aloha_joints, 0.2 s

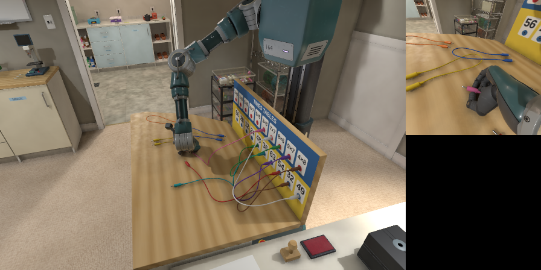R joints 60 21 -124 68 79 -87 -130, 383 -241 -3, 18 -47 -86, -93 -36 0, 4, tips 18 33 106, 18 59 108, 6 44 74, -10 40 66, -21 39 59. Torso joints 858. Base. Camera 771 601 689, -43 -72 -55, -85 53 -4
[1.042, 0.372, -2.157, 1.189, 1.372, -1.513, -2.266, 0.04, 0.018, 0.033, 0.106, 0.018, 0.059, 0.108, 0.006, 0.044, 0.074, -0.010, 0.040, 0.066, -0.021, 0.039, 0.059, 0.858, 0.000, 0.000, 0.000]

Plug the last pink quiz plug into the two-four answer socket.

[1.036, 0.367, -2.157, 1.177, 1.372, -1.510, -2.270, 0.00, 0.018, 0.035, 0.106, 0.019, 0.054, 0.108, 0.006, 0.044, 0.074, -0.010, 0.040, 0.065, -0.021, 0.040, 0.059, 0.858, 0.000, 0.000, 0.000]
